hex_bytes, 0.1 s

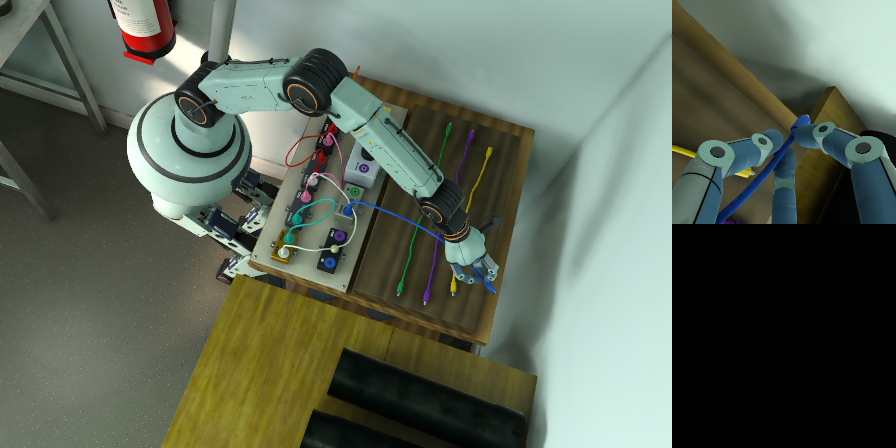R 429 1285 489, 52 78 -34, -15 -31 -94, 10, tips 0 -10 147, 17 9 147, -8 5 147. Base. Camera 2196, 7 90 43, 100 -8 0

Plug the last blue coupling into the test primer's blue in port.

7F47F87F4800800800F4B8008008007EB7FB800800800800800800800
